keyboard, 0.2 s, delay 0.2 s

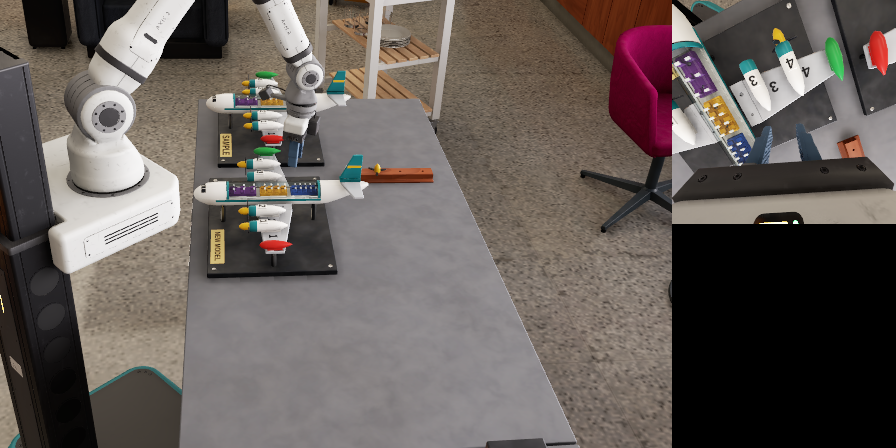R -49 939 1686, -8 100 5, 22 -3 97, 34. Base. Camera 1073, 3 55 83, 100 -5 0

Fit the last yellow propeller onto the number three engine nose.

> d34 w30 i5 e10 j9
